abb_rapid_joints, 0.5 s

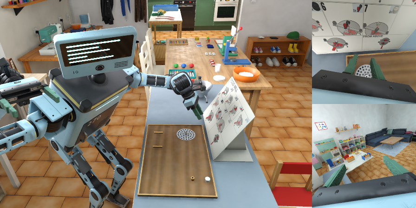R joints 90 93 21 133 84 -91 -139, 340 -418 492, 98 -13 -17, -12 -99 9, 110. L joints 97 50 -48 118 -126 104 63, 563 294 128, 50 12 -86, 24 -97 0, 38. Torso joints 303. Base. Camera 941 -700 823, -48 71 -51, 84 54 -3
T_ROB_R: MoveAbsJ [90.1,92.6,20.6,133.5,84.2,-91.2,-139.4], vmax, fine, tool0;
T_ROB_R: g_MoveTo 110.0;
T_ROB_L: MoveAbsJ [97.3,50.4,-47.8,118.1,-126.2,104.5,62.9], vmax, fine, tool0;
T_ROB_L: g_MoveTo 37.9;
Set_torso [303.1];
Set_base [0.0,0.0,0.0];

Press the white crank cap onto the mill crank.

T_ROB_R: MoveAbsJ [90.2,92.6,20.6,133.4,84.2,-91.2,-139.5], vmax, fine, tool0;
T_ROB_L: MoveAbsJ [104.0,33.3,-59.1,106.1,-132.8,102.4,66.1], vmax, fine, tool0;
Set_base [-0.2,0.1,0.0];
